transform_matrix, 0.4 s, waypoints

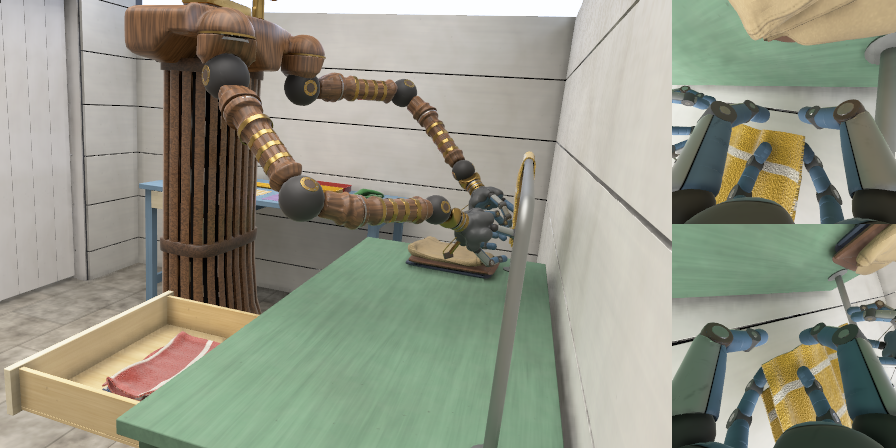R 846 113 972, 64 67 -38, -6 54 84, 68, tips 0 -44 179, 43 0 179, 0 43 179, -43 0 179. L 835 333 970, 65 -48 -59, -17 67 -72, 63, tips 0 41 178, 41 0 178, 0 -41 178, -42 0 177. Base. Camera 928 -1515 1343, -35 91 -22, 93 37 7
right matrix: -0.768 -0.065 0.638 0.846 0.509 0.543 0.668 0.113 -0.389 0.837 -0.384 0.972; gripper: 0.068; thumb: 0.000 -0.044 0.179; index: 0.043 0.000 0.179; middle: 0.000 0.043 0.179; ring: -0.043 0.000 0.179
left matrix: -0.744 -0.170 0.646 0.835 -0.568 0.670 -0.478 0.333 -0.351 -0.723 -0.595 0.970; gripper: 0.063; thumb: 0.000 0.041 0.178; index: 0.041 0.000 0.178; middle: 0.000 -0.041 0.178; ring: -0.042 0.000 0.177
base: 0.000 0.000 0.000

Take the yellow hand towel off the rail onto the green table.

right matrix: -0.768 -0.065 0.638 0.849 0.509 0.544 0.668 0.114 -0.390 0.837 -0.384 0.975; gripper: 0.059; thumb: 0.000 -0.038 0.179; index: 0.038 0.000 0.179; middle: 0.000 0.039 0.179; ring: -0.038 0.000 0.179
left matrix: -0.743 -0.168 0.648 0.837 -0.589 0.624 -0.514 0.331 -0.318 -0.764 -0.562 0.974; gripper: 0.058; thumb: 0.000 0.038 0.179; index: 0.037 0.000 0.179; middle: 0.000 -0.038 0.179; ring: -0.038 0.000 0.179
